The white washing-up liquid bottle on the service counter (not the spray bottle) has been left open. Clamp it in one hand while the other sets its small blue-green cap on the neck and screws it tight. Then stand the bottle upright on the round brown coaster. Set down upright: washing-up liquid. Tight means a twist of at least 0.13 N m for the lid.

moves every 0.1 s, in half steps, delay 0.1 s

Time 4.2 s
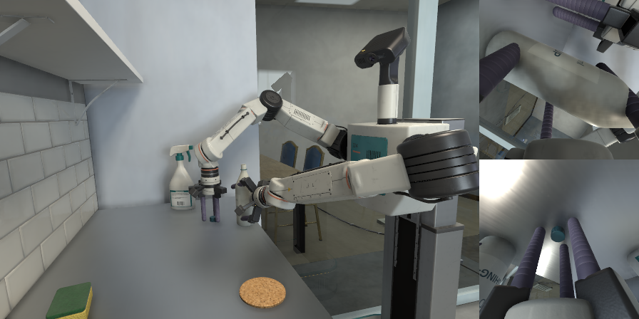C509 R470595492500600500403500477045e531490558 L499577493455534583442419502116e584523366

hold
hold
R503500501
R503500501500500500493
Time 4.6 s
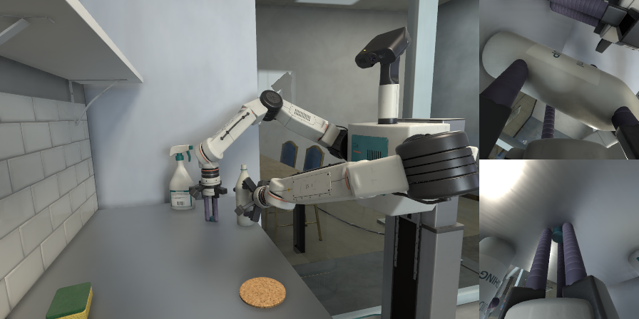C509 R470595492500600501403500477023e531490558 L499577493455534583442419501088e584524366

R503500501500500500504 L501500502500500500494
R501496502 L501498502
R501482502 L502488499
R501460502e503494508 L503478493
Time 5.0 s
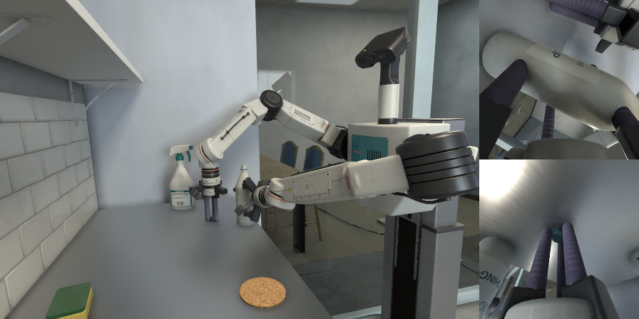C509 R470595492500600501403500477023e531490558 L499577493455534583442419501088e584523366

R503430501500498500500 L508468476
R504404502500490500500 L514464451
R504384500500470500500 L517474426
R503376498500448500500 L520488412
